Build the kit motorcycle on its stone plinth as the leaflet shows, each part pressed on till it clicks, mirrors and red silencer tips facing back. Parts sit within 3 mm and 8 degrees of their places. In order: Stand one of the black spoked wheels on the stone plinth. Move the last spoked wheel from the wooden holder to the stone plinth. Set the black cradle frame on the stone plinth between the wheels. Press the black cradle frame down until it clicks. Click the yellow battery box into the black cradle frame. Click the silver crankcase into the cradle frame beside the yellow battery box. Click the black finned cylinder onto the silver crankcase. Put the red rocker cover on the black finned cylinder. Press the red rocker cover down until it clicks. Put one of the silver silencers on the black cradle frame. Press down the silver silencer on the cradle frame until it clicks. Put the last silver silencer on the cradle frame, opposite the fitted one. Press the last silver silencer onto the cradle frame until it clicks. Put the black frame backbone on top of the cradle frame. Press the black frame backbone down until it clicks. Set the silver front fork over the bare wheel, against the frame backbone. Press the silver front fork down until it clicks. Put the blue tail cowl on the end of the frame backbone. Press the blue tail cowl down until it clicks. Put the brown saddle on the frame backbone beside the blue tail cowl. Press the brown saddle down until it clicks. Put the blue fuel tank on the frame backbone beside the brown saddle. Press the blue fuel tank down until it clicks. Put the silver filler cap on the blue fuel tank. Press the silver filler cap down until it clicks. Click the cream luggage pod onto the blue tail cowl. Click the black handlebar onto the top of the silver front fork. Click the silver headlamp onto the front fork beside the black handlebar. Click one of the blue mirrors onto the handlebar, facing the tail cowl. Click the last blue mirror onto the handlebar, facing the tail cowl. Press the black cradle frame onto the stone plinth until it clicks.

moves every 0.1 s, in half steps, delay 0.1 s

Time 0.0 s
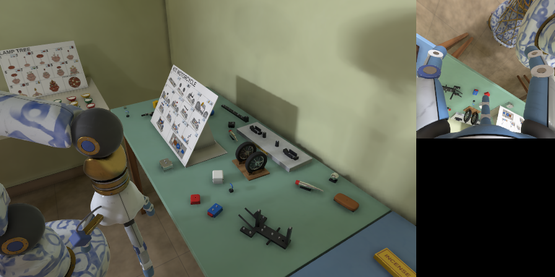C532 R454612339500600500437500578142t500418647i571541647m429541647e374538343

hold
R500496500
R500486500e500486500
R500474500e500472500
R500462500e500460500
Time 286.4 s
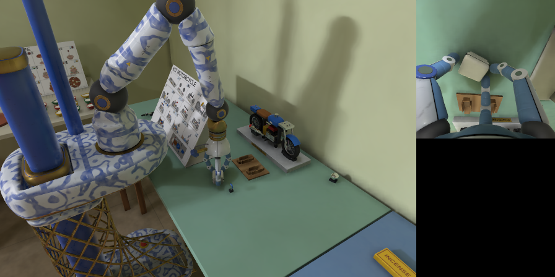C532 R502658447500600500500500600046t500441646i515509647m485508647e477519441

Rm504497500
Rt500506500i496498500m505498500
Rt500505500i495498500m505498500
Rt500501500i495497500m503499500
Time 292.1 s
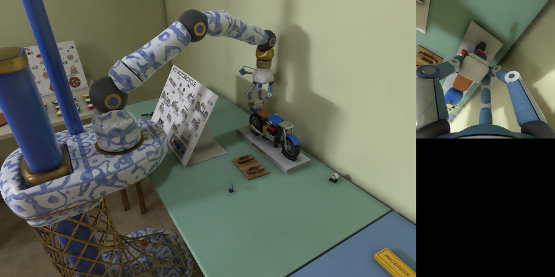C532 R549625523498600499586502551026t500450646i505504646m495504645e484540482

R500522500
R502528501
R502532501
hold
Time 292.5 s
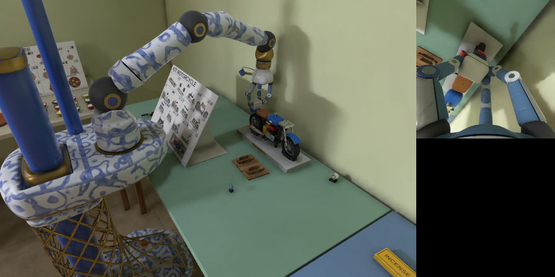C532 R549626523498600499586503551026t500450646i505504645m496504645e485541483

hold
hold
R504520497t500523497i478487483m521487484
R504510495t500519498i482489487m517489488
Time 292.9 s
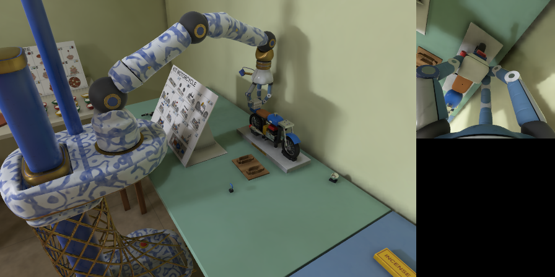C532 R549626523497600498586503551026t500450646i505504645m496503645e485542483

R504502495t500515499i485490490m514491491
R503496495t500514499i487492492m512492492
R502496496t500512499i488493493m510493493
Rt500511499i489493493m509494494
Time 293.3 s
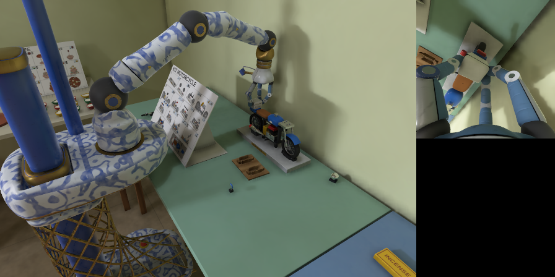C532 R549624523497600499586503551027t500449646i506504646m495504645e484540482

Ri490494494
Rt500510499i491494494m508495495
Rt500493500i502501500m498501500
hold
Rt500493500i502501500m498500500
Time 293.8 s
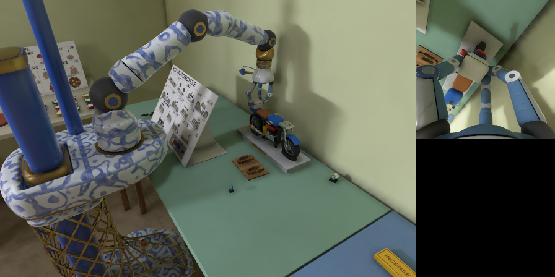C532 R549624523498600499586502551029t500448646i506505646m495504646e484540482

Rt500493499i502501500m498501500
Rt500495500i502501500m498501500
Rt500497500i502501500m498501500
Ri502501500m498501500
